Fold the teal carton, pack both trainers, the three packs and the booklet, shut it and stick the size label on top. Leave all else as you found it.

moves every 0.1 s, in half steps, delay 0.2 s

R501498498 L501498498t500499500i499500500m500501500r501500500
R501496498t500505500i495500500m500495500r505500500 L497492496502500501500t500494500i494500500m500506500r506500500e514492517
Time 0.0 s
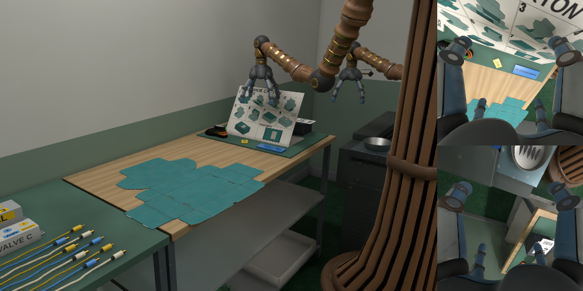C519 R691608779500600500409500459195t500390679i609500679m500609679r391500679e740565690 L554596724500600500591500541195t500610679i610500679m500390679r390500679e613561645

R499490497 L494484490t500488500i488500500m500512500r512500500e539488533
R500488496t500504500i496500500m500496500r504500500 L501488482500500500500t500496501i494500502m500506502r506500502e553484540
R502488496t500503501i494500502m500494502r506500502 L504492480t500486503i478500504m500522504r522500504e546486532
R501488498t500515504i477500505m500477505r523500505 L502490480t500500499i497500499m500503499r503500499e531488523
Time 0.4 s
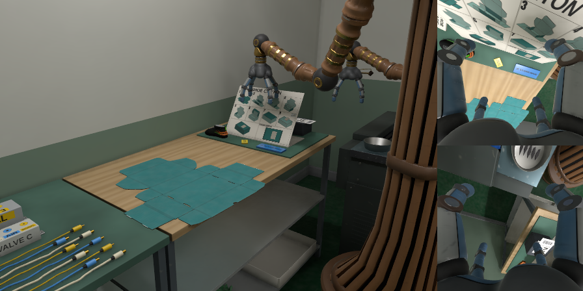C519 R690607779500600500409500459190t500395679i605500679m500605679r395500679e740564690 L553594723500600501591500541182t500601679i601500679m500399679r399500679e617560648

R499486497t500501501i497500501m500497501r503500501 L499490481i501500498m500499498r499500498e523490521
R499486497t500509502i485500502m500485502r515500502 L496488482t500503498i507500497m500493497r493500497e522488523
R499488497t500492497i513500496m500513496r487500496 L497488480t500492501i488500501m500512501r512500501e522486523
R499480497t500499498i505500497m500505497r495500497 L497484476t500497500i499500499m500501499r501500499e529482527
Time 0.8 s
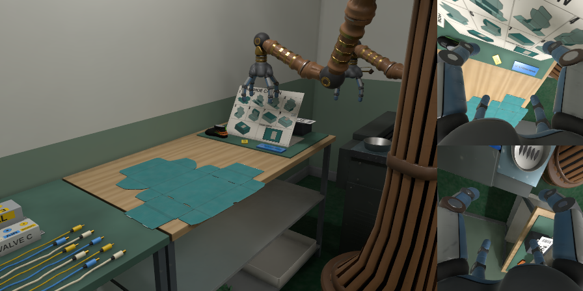C519 R691604779500600500409500459171t500402682i593500682m500593682r407500682e740564691 L553593720500600501591500541175t500599679i596500680m500404680r404500680e625558652

R501466498t500499498i504500498m500504498r496500498 L498474467t500494499i496500499m500504499r504500499e536476535
R500458500t500513501i483500501m500483501r517500501e521482532 L498472465t500492499i496500499m500504499r504500499e536474535
R498462499t500507499i500500499m500500499r500500499e552472547 L499478472t500490500i489500500m500511500r511500500e525476529
R503470499i500500499m500500499r500500499e558470548 L500482479t500491500i488500500m500512500r512500500e515480526
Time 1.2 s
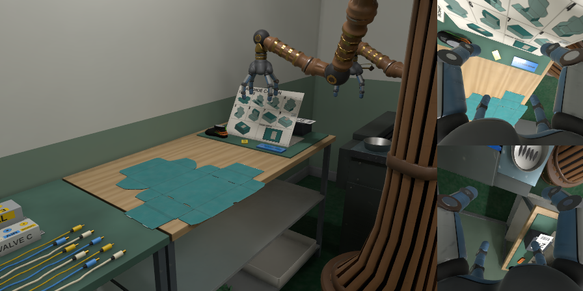C519 R690599779500600500409500459174t500402680i596500680m500596680r404500680e740563692 L552588714500600501591500541163t500592679i591500679m500409679r409500679e632555657

R504468497t500504499i501500498m500501498r499500498e552468547 L501480482t500492500i488500500m500512500r512500500e513478527
R502460496t500501500i498500499m500498499r502500499e551462548 L498474483t500494500i488500500m500512500r511500500e515474531
R501456498t500505500i494500499m500494499r506500499e549458552 L500474484t500494500i488500500m500512500r512500500e513472530
R501454498t500509500i490500500m500490500r510500500e545456552 L500476487t500494500i488500500m500512500r512500500e511476526
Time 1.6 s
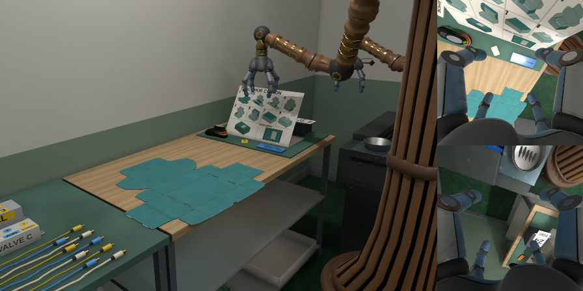C519 R690592779501600501409501459160t500411679i590500679m500590679r410500679e751558701 L552584710500600501591500541137t500580679i576500679m500424679r423500679e638551662

R501454498t500507500i489500501m500489501r511500501e540456549 L499478488t500492500i488500500m500512500r512500500e507478524
R501452498t500496500i499500500m500499500r501500500e534456546 L499480488t500491500i488500500m500512500r512500500e507478524
R499462497t500499500i497500500m500497500r503500500e524462536 L500484491498500499500t500488500i488500500m500512500r512500500e504482518
R500480496t500506499i497500499m500497499r503500499e510478519 L500490496t500488500i488500500m500512500r512500500e499488511
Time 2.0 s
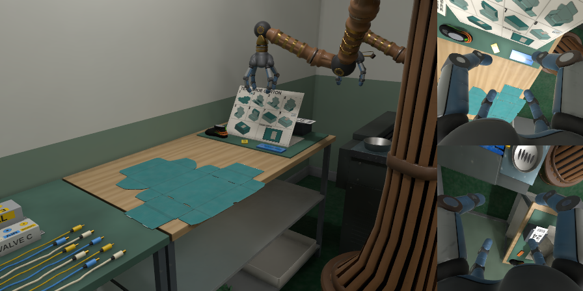C519 R691582779501600501409501459142t500418679i581500679m500581679r419500679e761550711 L552579707500600501591500541114t500572679i562500679m500438679r438500679e641546667

Rt500512500 L498498495t500488500i495500500m500505500r506500500
Rt500505500i495500500m500495500r505500500 Lt500488500i495500500m500505500r505500500
Rt500502500i495500500m500495500r505500500 Lt500495500i496500499m500504499r504500499
Lt500492497i483500495m500517495r517500495
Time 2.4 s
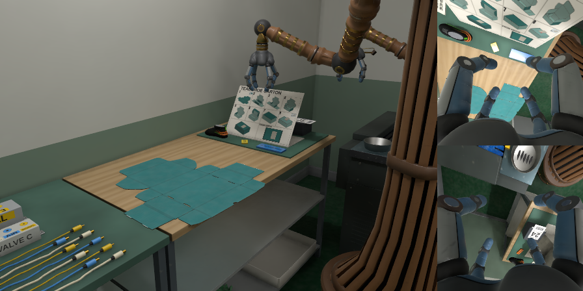C519 R691578779500600500409500459135t500424679i578500679m500578679r422500679e765545715 L552577707500600500591500541088t500557679i551500679m500449679r449500679e642544669

Rt500501500i498500500m500498500r502500500 Lt500499500i499500500m500501500r501500500
R498496495t500506500i491500500m500491500r509500500 L498498495t500498500i498500500m500502500r502500500
Rt500517498i476500497m500476497r524500497 Lt500488497i487500495m500513495r513500495
Rt500501500i501500500m500501500r499500500 Lt500498501i504500501m500496501r496500501
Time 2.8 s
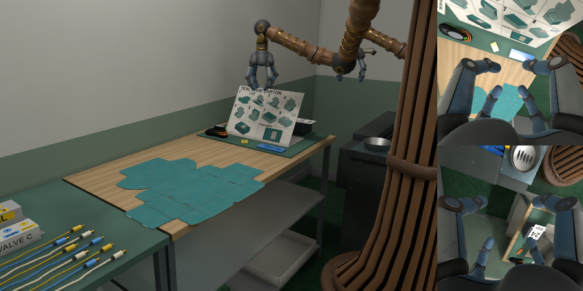C519 R691578779500600500409500459130t500424679i574500679m500574679r426500679e765545715 L552577707500600500591500541073t500550678i542500677m500458677r458500677e642544669

hold
Rt500491501
hold
B499502501
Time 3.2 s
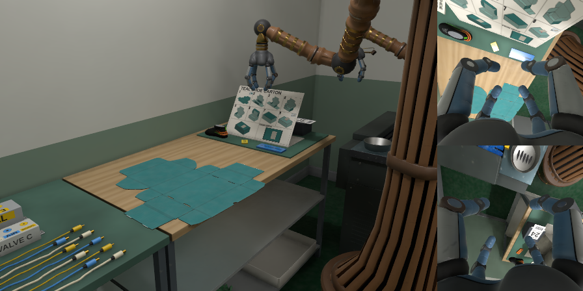C519 R691578778500600500409500459122t500428679i570500679m500570679r430500679e765545715 L552577706500600500591500541072t500547679i545500678m500455678r455500678e642544669

Ri501500500r499500500 B497506503
B495513506
B492519509
B488526511
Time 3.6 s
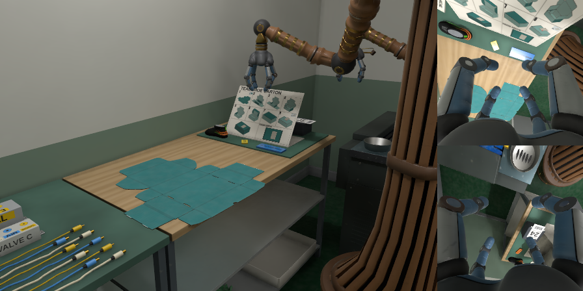C519 R689579777500600500409500458127t500426679i573500679m500573679r427500679e763545714 L551577704500600500591500542076t500548679i547500679m500453679r453500679e641544667

B486532514
B484537517
B481541520
B478546522
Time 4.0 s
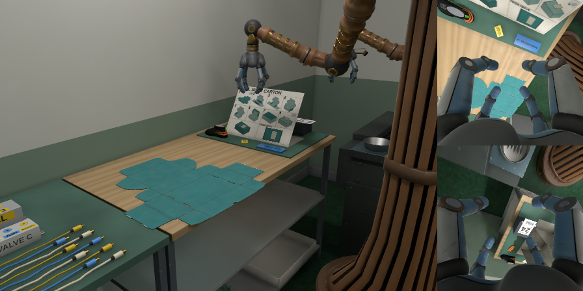C519 R672578766500600500411500455127t500426679i573500679m500573679r427500679e751545707 L537577688500600500589500545076t500548679i547500679m500453679r453500679e630544657

B477550523
B475554525
B473558527
B472561528
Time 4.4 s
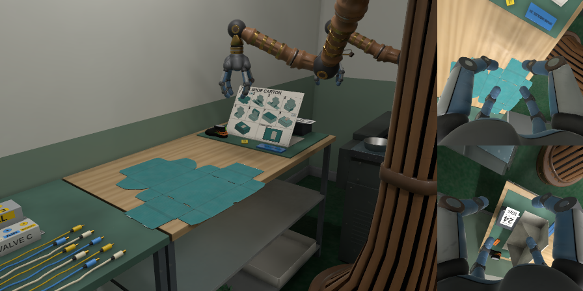C519 R646578747500600500414500449127t500426679i573500679m500573679r427500679e730545694 L517577660500600500586500551076t500548679i547500679m500453679r453500679e613544635

B472562529
B471563530
B470564530
B470565530
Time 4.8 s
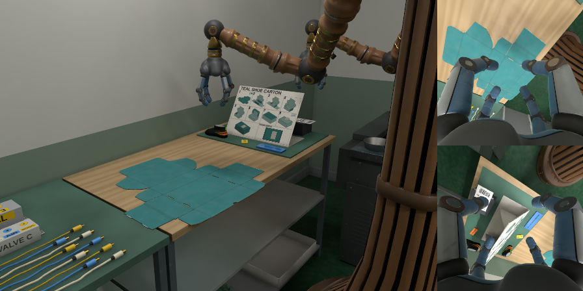C519 R614578719500600500419500441127t500426679i573500679m500573679r427500679e703545674 L493577621500600500581500559076t500548679i547500679m500453679r453500679e591544606

B470564530
B470563530
B471561529
B473559528
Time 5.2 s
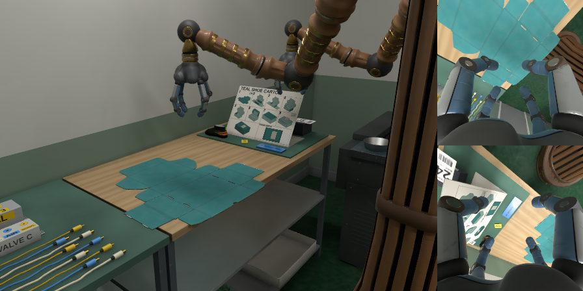C519 R583578687500600500425500434127t500426679i573500679m500573679r427500679e676545650 L471577578500600500575500566076t500548679i547500679m500453679r453500679e571544572

B474556526
B476553525
B478549523
B480544521
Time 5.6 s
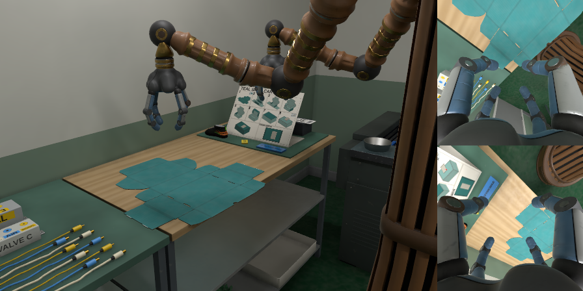C519 R557578655500600500431500428127t500426679i573500679m500573679r427500679e652545626 L456577537500600500570500572076t500548679i547500679m500453679r453500679e555544539

B482539518
B485534516
B487529513
B490523511
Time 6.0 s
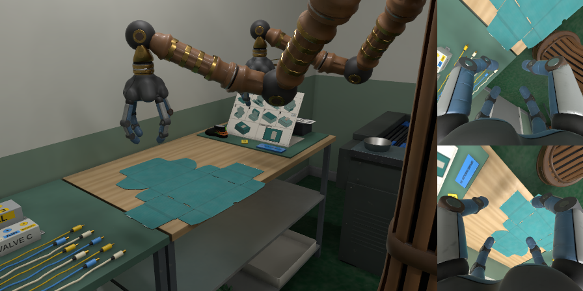C519 R540578631500600500435500424127t500426679i573500679m500573679r427500679e636545607 L446577506500600500565500576076t500548679i547500679m500453679r453500679e545544514

B493516508
B496510505
hold
hold
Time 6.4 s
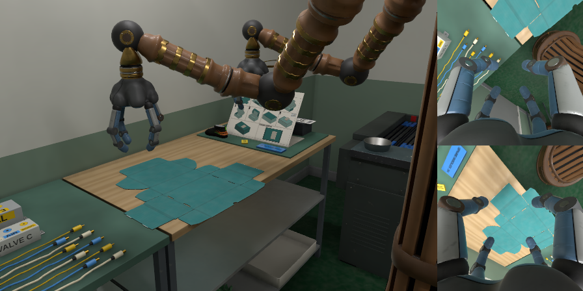C519 R533578618500600500437500422127t500426679i573500679m500573679r427500679e628545596 L442577491500600500563500578076t500548679i547500679m500453679r453500679e540544500

hold
hold
hold
hold
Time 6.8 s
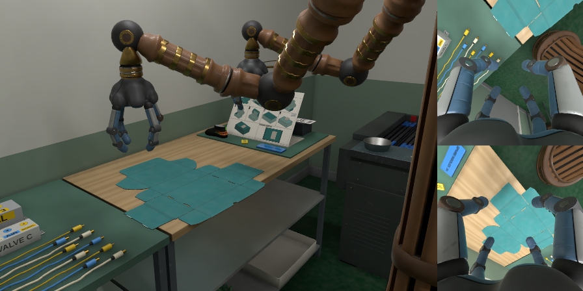C519 R533578619500600500438500422127t500426679i573500679m500573679r427500679e628545595 L442577492500600500562500578076t500548679i547500679m500453679r453500679e539544499

hold
hold
hold
hold
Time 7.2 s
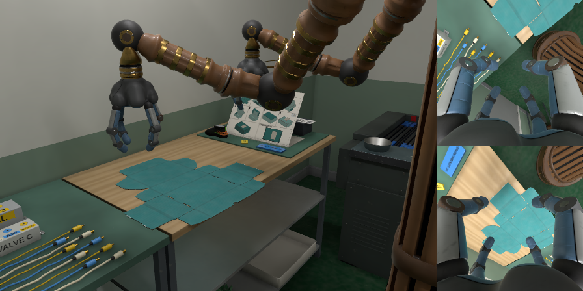C519 R533578618500600500438500422127t500426679i573500679m500573679r427500679e628545595 L442577491500600500562500578076t500548679i547500679m500453679r453500679e539544499

R502500496 L502502496
R500508496e495508502 L500510496e495508502
R500520496e494520503 L500522496e495520502
R500532496e495532504 L500532496e495532502
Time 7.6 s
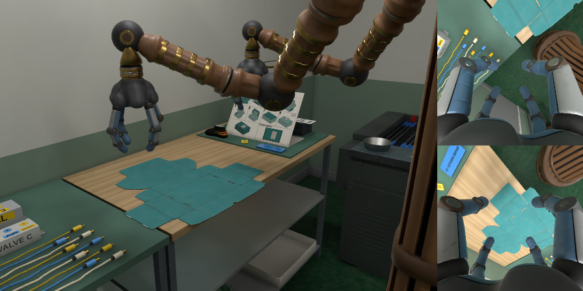C519 R533579619500600500438500422127t500426679i573500679m500573679r427500679e628545595 L443578491500600500563500578076t500548679i547500679m500453679r453500679e540545499

R501540498e496538503 L501540498e497538501
R501548498e496542498 L501550498e498542499
R501548498e496540500 L502550496e498540499
R500542496e496538503 L500542496e497538501
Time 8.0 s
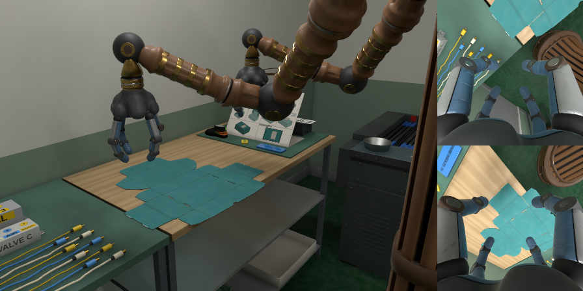C519 R533587618500600500438500422127t500426679i573500679m500573679r427500679e628552595 L442586491500600500563500578076t500548679i547500679m500453679r453500679e540552498

R500536496e496536503 L500538496e495538502
R502536496e495538502 L500538496e495538502
R502538496e495538502 L500540496e495538502
R499538497e495536504 L499538497e495536502
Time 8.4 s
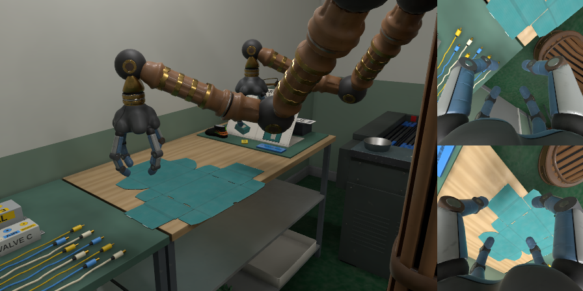C519 R533597618500600500438500422127t500426679i573500679m500573679r427500679e628562595 L442596491500600500563500578076t500548679i547500679m500453679r453500679e540561498

R499538497e495536504 L501538498e496536503
R502538496e495538502 L501538498e496538503
R502538496e495538502 L502538496e496538500
R501536498e495536504 L500538496e496538500
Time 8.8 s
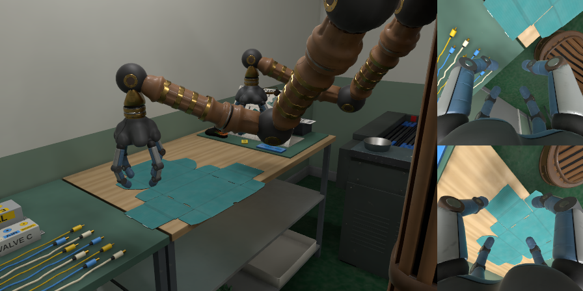C519 R533606618500600500438500422127t500426679i573500679m500573679r427500679e628570595 L442605491500600500563500578076t500548679i547500679m500453679r453500679e540570498

R499536497e495536504 L500538496e496538503
R500538496e495538502 L501540498e496538503
R502538496e495538502 L501540498e496538503
R501536498e496538503 L500538496e495538502
